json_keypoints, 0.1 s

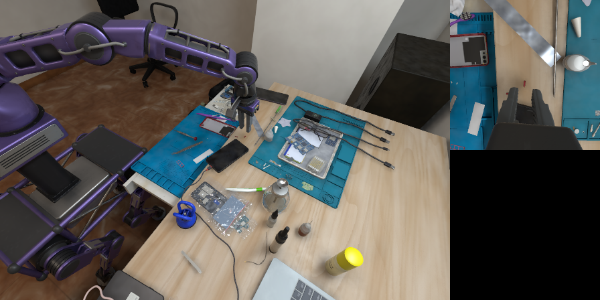R 431 -598 817, 18 -2 -98, -11 -99 0, 18. Camera -82 -803 1343, 56 31 -77, 51 -86 3
{"arm": {"points": [409.6, -595.1, 935.3, 433.6, -579.1, 817.3, 429.2, -616.7, 817.4]}}

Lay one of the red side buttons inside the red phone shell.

{"arm": {"points": [409.6, -594.8, 935.9, 433.7, -579.1, 817.8, 429.4, -616.7, 818.0]}}
